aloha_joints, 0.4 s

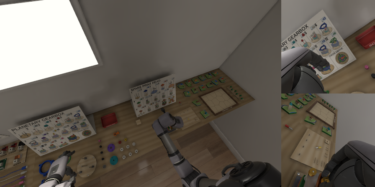R joints -11 -4 106 -40 -104 100, 295 -359 131, 0 0 -100, -30 -95 0, 8, tips 15 36 124, 21 59 125, 5 58 125, -12 43 56, -28 41 51. L joints -19 19 133 11 -76 13, 369 320 220, 0 0 -100, -100 0 0, 96, tips 15 12 123, 26 -105 124, 5 -106 125, -16 -106 122, -40 -102 103. Torso joints 711. Base. Head -28 58. Camera 221 -32 910, 47 -25 -85, -47 -88 0
[-0.332, 0.334, 2.327, 0.190, -1.327, 0.234, 1.00, 0.015, 0.012, 0.123, 0.026, -0.105, 0.124, 0.005, -0.106, 0.125, -0.016, -0.106, 0.122, -0.040, -0.102, 0.103, -0.190, -0.065, 1.851, -0.703, -1.810, 1.749, 0.08, 0.015, 0.036, 0.124, 0.021, 0.059, 0.125, 0.005, 0.058, 0.125, -0.012, 0.043, 0.056, -0.028, 0.041, 0.051, 0.711, 0.000, 0.000, 0.000, -0.488, 1.013]

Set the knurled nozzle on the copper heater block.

[-0.332, 0.333, 2.327, 0.190, -1.328, 0.234, 1.00, 0.015, 0.012, 0.123, 0.026, -0.105, 0.124, 0.005, -0.106, 0.125, -0.016, -0.106, 0.122, -0.040, -0.102, 0.103, -0.258, -0.072, 1.916, -0.720, -1.671, 1.568, 0.00, 0.015, 0.037, 0.124, 0.022, 0.058, 0.124, 0.005, 0.058, 0.125, -0.012, 0.043, 0.056, -0.027, 0.040, 0.051, 0.711, 0.000, 0.000, 0.000, -0.487, 1.013]
